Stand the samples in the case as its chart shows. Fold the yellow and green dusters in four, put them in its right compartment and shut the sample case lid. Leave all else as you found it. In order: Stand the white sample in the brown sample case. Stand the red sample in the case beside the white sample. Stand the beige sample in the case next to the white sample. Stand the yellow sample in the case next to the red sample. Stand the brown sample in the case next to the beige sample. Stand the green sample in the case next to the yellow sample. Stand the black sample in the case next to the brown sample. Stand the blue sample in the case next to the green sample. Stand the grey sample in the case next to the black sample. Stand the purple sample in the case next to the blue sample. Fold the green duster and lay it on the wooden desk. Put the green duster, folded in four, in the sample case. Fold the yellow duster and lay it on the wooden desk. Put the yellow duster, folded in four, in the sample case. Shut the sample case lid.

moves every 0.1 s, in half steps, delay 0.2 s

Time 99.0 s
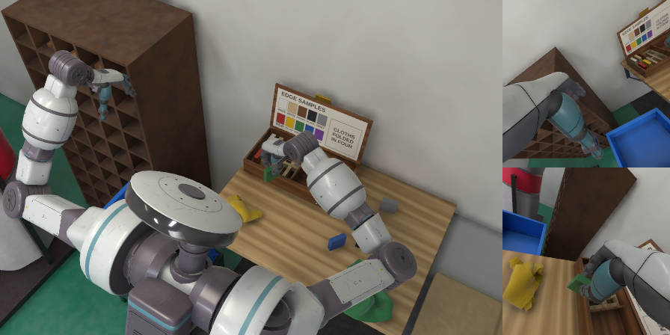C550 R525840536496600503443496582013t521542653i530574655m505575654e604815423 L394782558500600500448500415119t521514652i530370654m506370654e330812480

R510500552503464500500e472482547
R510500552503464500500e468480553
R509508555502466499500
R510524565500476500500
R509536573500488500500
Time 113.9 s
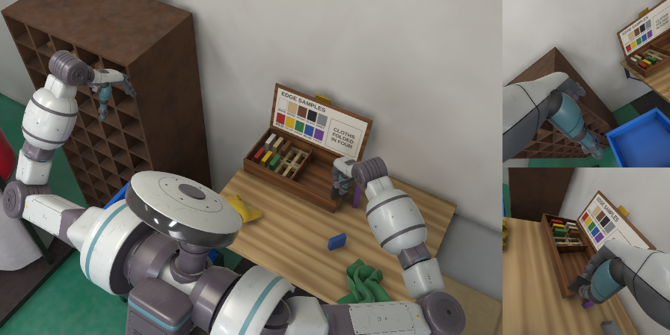C550 R582840514499600503476497597013t521539653i529571654m506573654e624808381 L394782558500600500448500415119t521514652i530370654m506370654e330812480

R449496595504462499500
R449498595503462500500
R446498595502462499500e449492611
R448498596503462497500e442486611
R448498596504462499500e434484611
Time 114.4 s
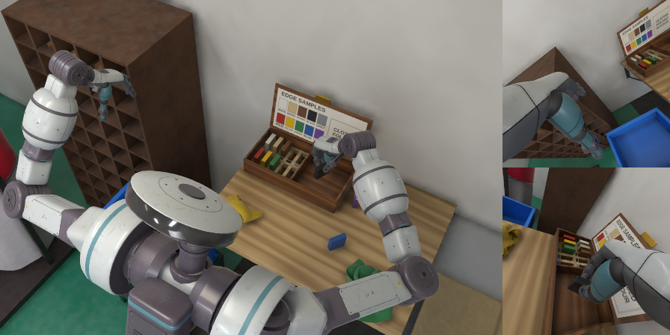C550 R569840538498600505444495583013t521539653i529571654m506573654e614810409 L394782558500600500448500415119t521514652i530370654m506370654e330812480

R446500595503462500500
R448506593502464499500
R451518591503474497500
R453536584503486497500
R465556564
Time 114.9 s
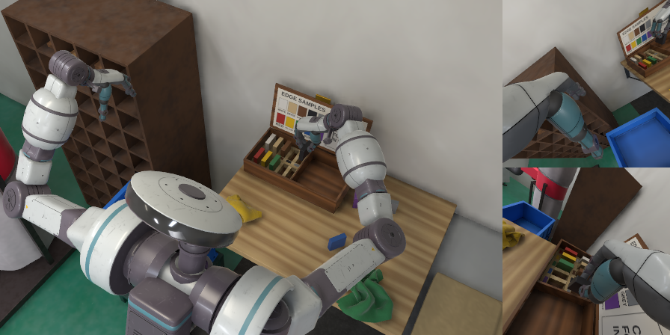C550 R555841565496600505418494558013t521539653i529571654m506573654e591805443 L394782558500600500448500415119t521514652i530370654m506370654e330812480

R476564543502500499500
R491560521
R498546507e490514503
R503524500
R502510499
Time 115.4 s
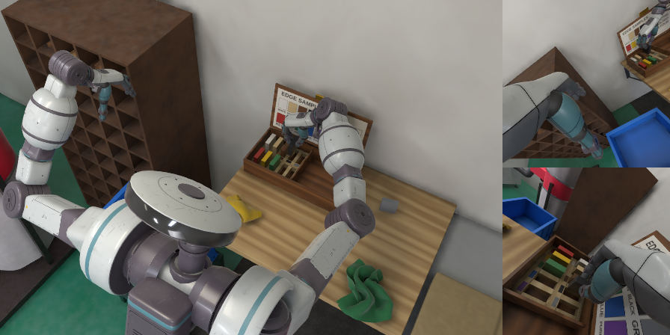C550 R547854577496600505416494554013t521539653i529571654m506573654e579807452 L394782558500600500448500415119t521514652i530370654m506370654e330812480

hold
Rt503516496i500488496m500495498
hold
hold
R501502502
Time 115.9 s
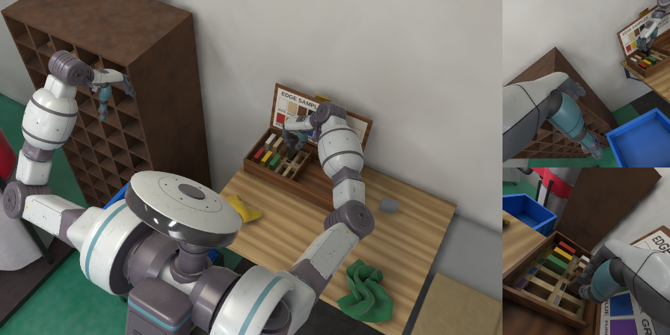C550 R548856577497600506416494554013t521539653i530571655m506573654e579808452 L394782558500600500448500415119t521514652i530370654m506370654e330813480

R501506502499500498500
R501510502
R501510502496502498500
R503508500
R500504500
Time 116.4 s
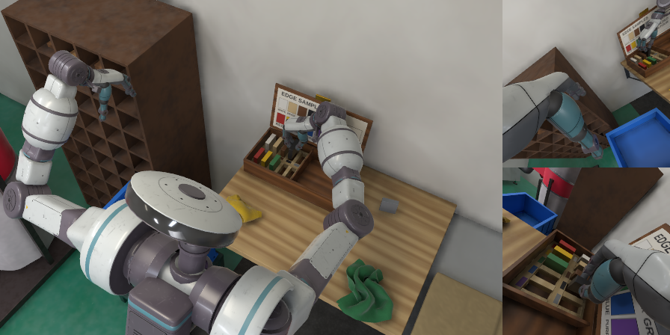C550 R548858577498600505417495555013t521539653i530571655m506573654e578808452 L394782558500600500448500415119t521514652i530370654m506370654e330813480

R500504500
R500504500
R500506500
R500508500
R500508500
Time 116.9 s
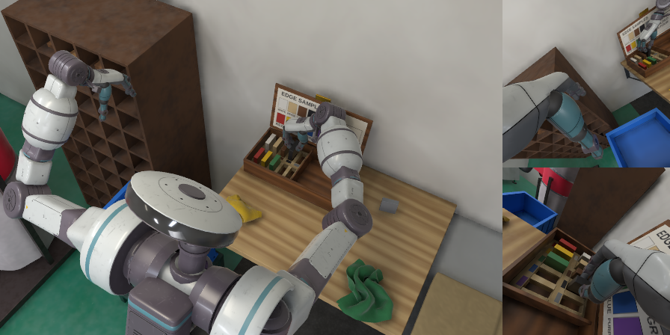C550 R548859577498600504417496555013t521539653i530571655m506573655e578808453 L394782558500600500448500415119t521514652i530370654m506370654e330812480

R500508500
R500508500
R500508500
hold
R498502501
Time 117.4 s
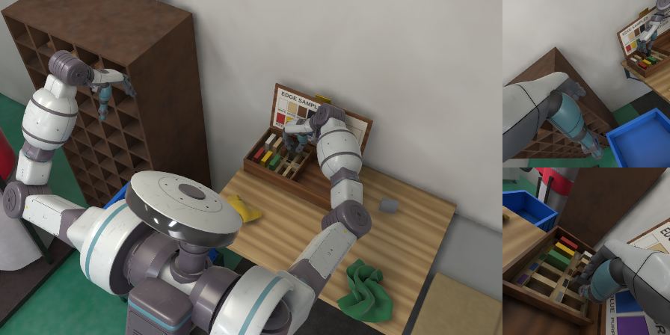C550 R548861577498600504417496555013t521539653i530571655m506573655e577809453 L394782558500600500448500415119t521514652i530370654m506370654e330813480

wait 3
R500500500t501508498i500494498m500498499
Rt500501500i500499500m500499500
Rt500499500i500501500m500501500
hold
Rt500499500i500501500m500501500
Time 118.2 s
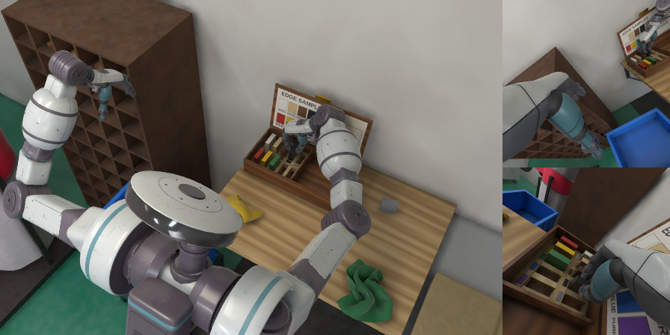C550 R548862577498600504417496555015t521537654i530572655m506573655e577809453 L394782558500600500448500415119t521514652i530370654m506370654e330813480

Ri500501500m500502500
Rt500497500i500504500m500504500
hold
Rt500499500m500503500
hold
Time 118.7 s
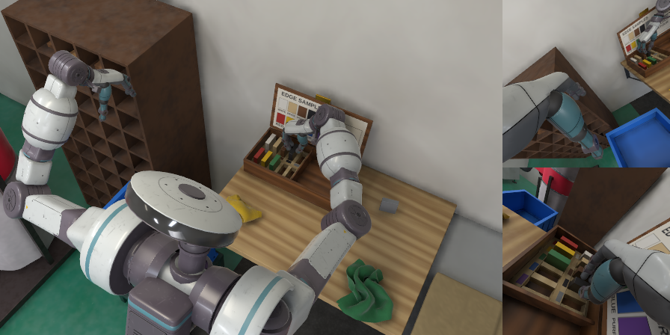C550 R548862577498600504417496555020t521535654i530575655m506577655e577809453 L394782558500600500448500415119t521514652i530370654m506370654e330813480

Rt501502500
Rm500501500
hold
hold
R502484499m500501500
R502466496
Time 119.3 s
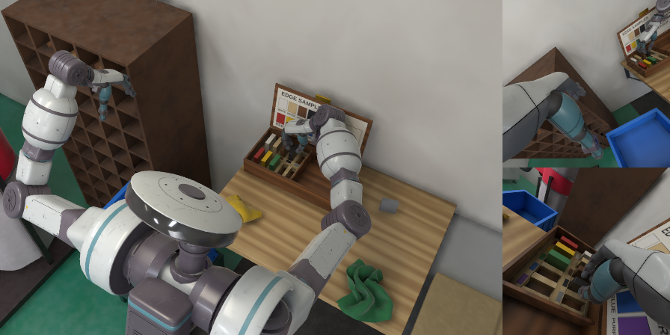C550 R548862577498600504417496555021t522536654i530577655m506579655e577809453 L394782558500600500448500415119t521514652i530370654m506370654e330813480

R505444488500502500500i500502500
R508438475500504500500
R516434450500508500500e567488452
R520442434498512501500t500501500
R516464447498510501500
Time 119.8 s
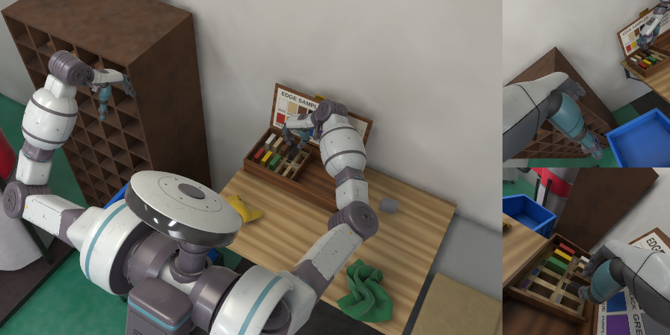C550 R550849573499600504418496558023t522536654i530579655m506579655e585806448 L394782558500600500448500415119t521514652i530370654m506370654e330813480

R506488476
hold
hold
hold
hold
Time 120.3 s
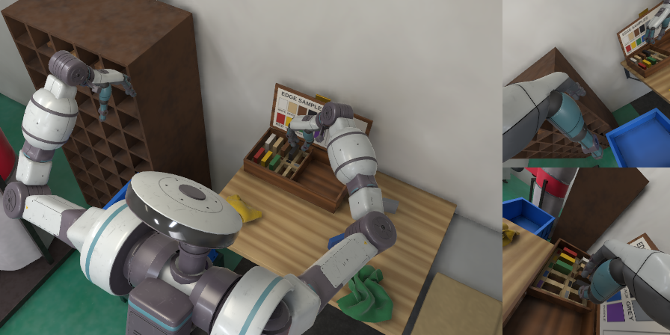C550 R552845566498600504421496561022t522537654i530579655m506579655e593806441 L394782558500600500448500415119t521514652i530370654m506370654e330813480

R503498497
R504498499
hold
hold
R500500500
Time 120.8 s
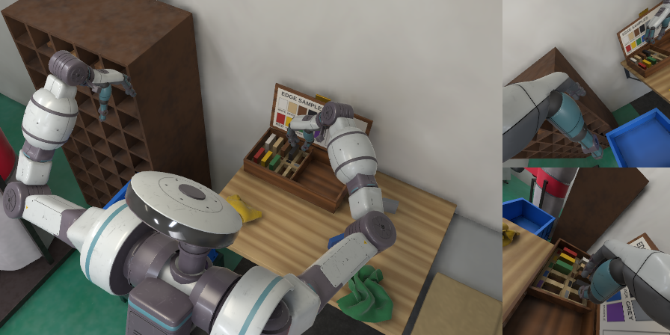C550 R552844566498600504421496561022t522537654i530579655m506579655e593806441 L394782558500600500448500415119t521514652i530370654m506370654e330813480

hold
hold
R512496461500506500500t500497500i500503500m500502500
R524494423499512498500t500494500i500506500m500506500
R535496395497516500500t500491500i500509500m500509500
R533498394498516501500t500491500i500509500m500509500e571514398
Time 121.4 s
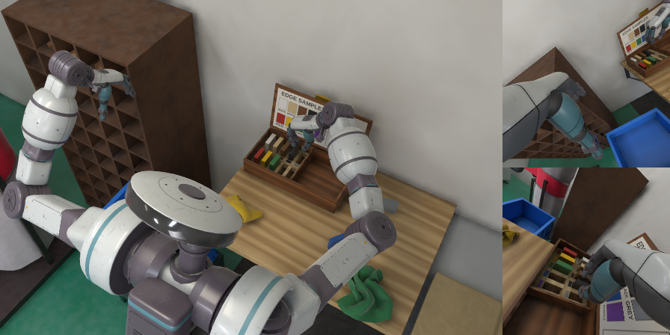C550 R553844562499600504423497563024t522536654i530580655m506580655e598808434 L394783559500600500448500415119t521514652i530370654m506370654e330813480

R533502396498516501500e566510395
R532504398498516501500
R530502399497514503500
R532502398497514503500
R532500398497516500500
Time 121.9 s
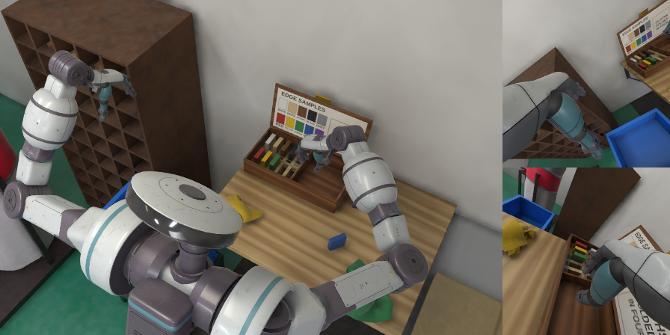C550 R562844536500600503433497574044t521526654i530590655m506590655e614811408 L394782558500600500448500415119t521514652i530370654m506370654e330813480

R533502396497516500500
R532502398496514501500e535488395
R531504401496514501500e531484393
R531502401497516500500e526480392
R531506401498516501500e521480388
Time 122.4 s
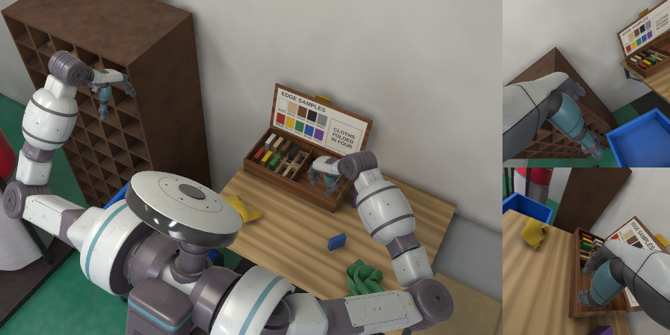C550 R570844510500600502443498582044t521526654i530590655m506590655e623809381 L394782558500600500448500415119t521514652i530370654m506370654e330813480

R531512401498516501500
R530522402496514501500
R526530413496514501500
R523534428497512500500
R517532446498510501500
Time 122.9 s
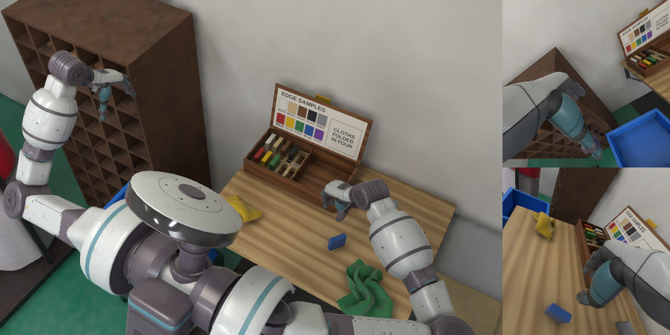C550 R577847485500600501455499589044t521526654i530590655m506590655e627804353 L394782558500600500448500415119t521514652i530370654m506370654e330813480

R513526463498508501500
R506516482
hold
hold
hold
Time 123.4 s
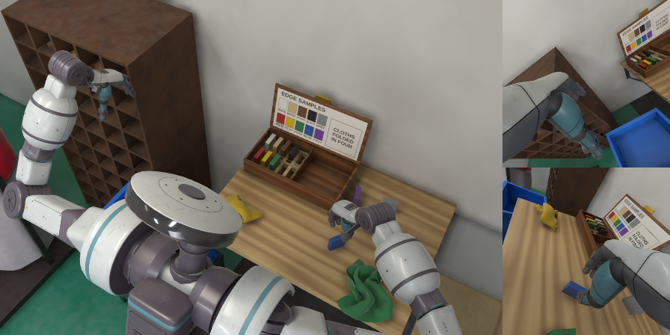C550 R581854475499600500461500592044t521526654i530590655m506590655e626803343 L394782558500600500448500415119t521514652i530370654m506370654e330813480

hold
hold
hold
R498500501
hold
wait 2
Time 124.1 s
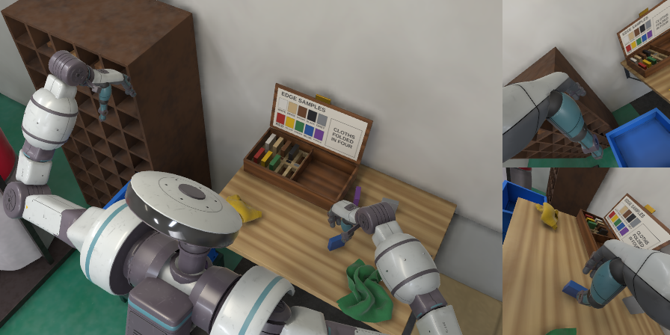C550 R580854475500600500461500592044t521526654i530590655m506590655e626803343 L394782558500600500448500415119t521514652i530370654m506370654e330813480

R500508500
R500518500
R498530501502500499500
R498536501
R497540500
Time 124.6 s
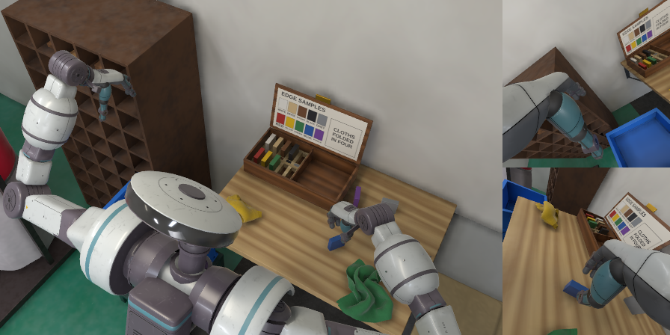C550 R580856475500600500461500592044t521526654i530590655m506590655e626803343 L394782558500600500448500415119t521514652i530370654m506370654e330813480

R500540500
R500532500
R500526500
hold
hold
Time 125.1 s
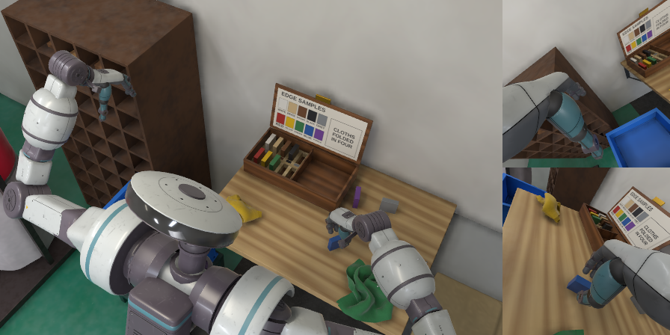C550 R580865475500600500461500592044t521526654i530590655m506590655e625807343 L394782558500600500448500415119t521514652i530370654m506370654e330813480

R500500500
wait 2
Rt500506500i500495500m500496500
Rt500508500i500494500m500495500
Ri500494500m500495500
Rt500506500i500494500m500495500
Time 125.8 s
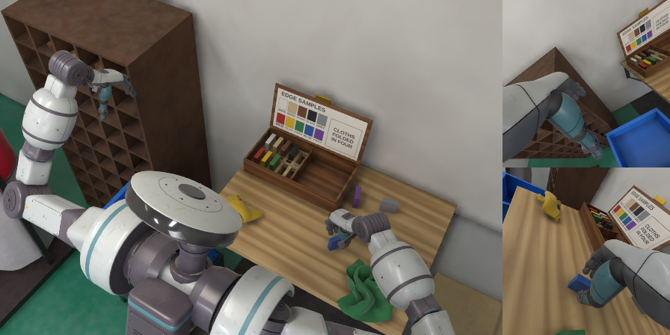C550 R580866475500600501461500592037t522530654i530587655m506587655e625807343 L394782558500600500448500415119t521514652i530370654m506370654e330813480

Rt500505500i500494500m500495500
Rt500504500i500494500m500495500
Rt500505500i500493500m500495500
Rt500505500i500494500m500495500
Rt500505500i500493500m500495500
